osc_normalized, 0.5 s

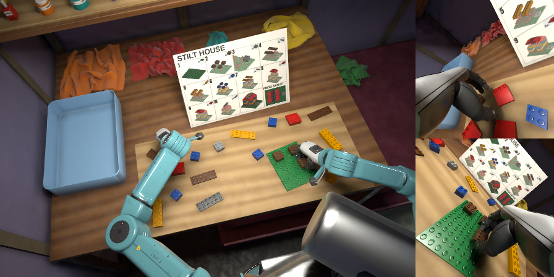R 479 -140 827, 1 0 -100, 98 20 1, 25, tips 15 27 124, 24 67 125, 5 67 125. L 630 318 857, 0 0 -100, -87 -49 1, 47, tips 15 -15 124, 23 -78 125, 6 -78 125. Base. Camera 114 217 1851, 46 -4 -89, -20 -98 -7

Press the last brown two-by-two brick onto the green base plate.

[-0.002, 0.000, -0.002, 0.000, 0.000, 0.000, 0.78, 0.000, 0.000, 0.000, 0.000, 0.000, 0.000, 0.000, 0.000, 0.000, 0.110, 0.416, -0.021, 0.007, -0.008, 0.094, 0.01, 0.000, 0.000, 0.000, 0.000, 0.000, 0.000, 0.000, 0.000, 0.000, 0.000, 0.000, 0.000]
